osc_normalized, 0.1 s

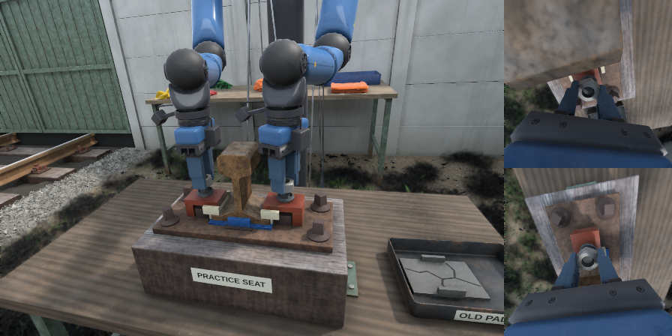R 576 -74 228, 0 0 -100, -100 -4 0, 36. L 574 103 230, 0 -1 -100, -90 44 0, 36. Base. Camera 1072 192 486, -87 -27 -40, -27 96 -7

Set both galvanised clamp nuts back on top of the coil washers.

[0.000, 0.000, 0.000, 0.001, 0.000, -0.348, 1.00, 0.002, -0.001, -0.001, 0.003, 0.002, -0.345, 0.45, 0.000, 0.000, 0.000]
